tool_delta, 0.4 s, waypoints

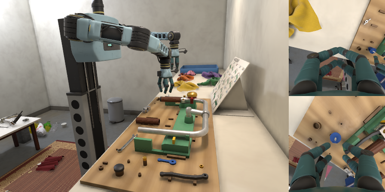R 116 265 1075, -1 100 -1, 43 0 -90, 29, tips 19 -23 131, 19 22 131, -19 22 131, -19 -22 131. L 208 160 1301, 0 100 0, -5 0 -100, 0, tips 19 7 128, 19 -2 125, -19 -4 126, -19 6 126. Base. Camera 364, -2 26 96, 100 6 0

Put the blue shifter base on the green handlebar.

R505496502500501498501t500500500i500501500m500500500r500500500 L500500500t500503502i500496503m500497502r500504502 B500500500
